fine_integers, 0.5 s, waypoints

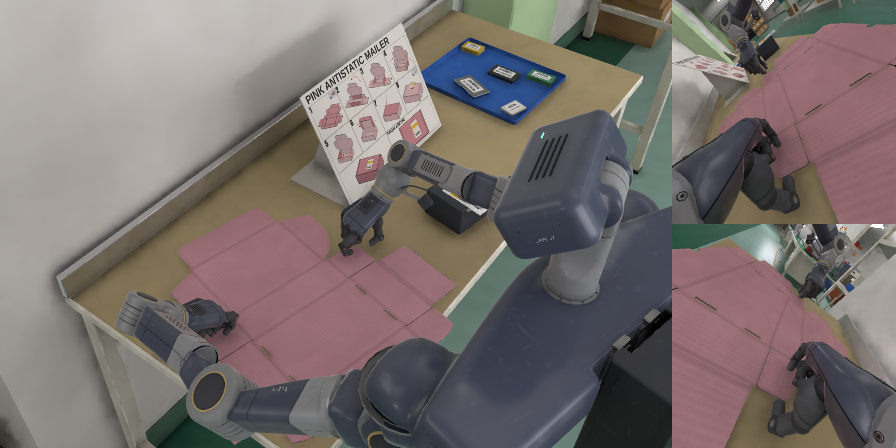R 619 -199 14, 1 9 -100, 8 99 9, 29, tips 16 16 107, 16 78 107, 6 44 75, -10 40 66, -21 39 60. L 613 195 10, 1 -9 -100, -9 99 -9, 29, tips 16 -16 107, 16 -77 107, 6 -44 74, -10 -40 66, -22 -39 59. Base. Camera -245 615 1241, 55 -47 -69, -65 -76 1
61937,-19899,1418,1239,31273,1368,2945,1633,1624,10679,1616,7774,10748,585,4364,7455,-1001,4039,6630,-2135,3924,5977,61341,19545,1046,-1427,31270,-1422,2901,1568,-1633,10676,1609,-7697,10702,607,-4372,7417,-969,-3995,6622,-2155,-3913,5936,0,0,0

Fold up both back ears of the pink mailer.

61723,-19837,1302,1245,31349,1457,2946,1580,1652,10663,1616,7785,10753,586,4368,7417,-1002,4038,6634,-2108,3879,5957,61355,19543,1045,-1426,31266,-1443,2937,1646,-1609,10672,1604,-7709,10705,607,-4394,7396,-977,-4077,6579,-2126,-3915,5973,-3,9,1
